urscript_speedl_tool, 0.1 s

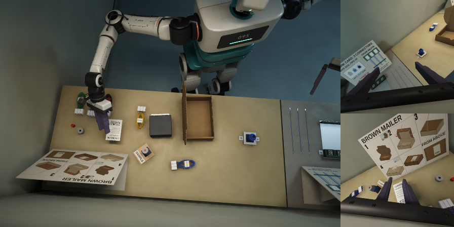R -315 1069 212, 2 74 -67, -78 43 45, 36. L 715 937 330, -24 64 -73, -83 26 50, 128. Base. Camera 1256, 1 96 26, 100 -1 0

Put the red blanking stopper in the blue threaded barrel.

speedl(in_tool([0.013, 0.283, 0.007, -0.29, 0.30, -0.34]), a=5) # right
rq_move(183) # right
speedl(in_tool([0.000, 0.000, 0.000, 0.00, 0.00, 0.00]), a=5) # left
rq_move(0) # left
set_base([0.000, 0.000, 0.00])
